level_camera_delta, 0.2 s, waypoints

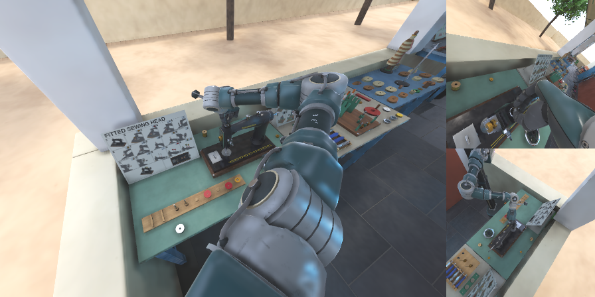R 16 496 586, 3 100 6, 54 -7 84, 7, tips 15 35 124, 24 56 125, 6 57 125, -10 42 56, -22 42 51. Base. Head -57 50. Camera 796, 0 77 64, 100 0 0

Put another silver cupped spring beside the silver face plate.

R500511500500500500493t500509497i499496499m500496498r500500500l500500500 B500500500
